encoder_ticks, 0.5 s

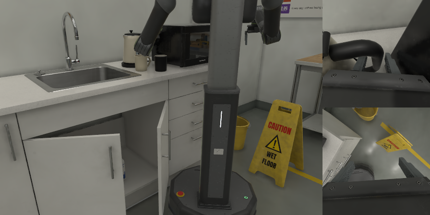R joints 34 18 89 14 -115 8, 590 -311 1055, 13 -9 -99, -5 -100 8, 110. L joints 5 30 107 -3 -67 -139, 560 453 1045, 71 40 -58, 49 -87 -1, 43. Torso joints 885. Camera -1280 169 1246, 93 10 -35, 10 -100 -1
2440,2255,3055,2205,740,2142,110,2108,2385,3269,2012,1287,464,43,885

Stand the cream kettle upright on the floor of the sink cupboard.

2440,2255,3055,2205,740,2142,110,2107,2384,3263,2008,1297,467,3,885
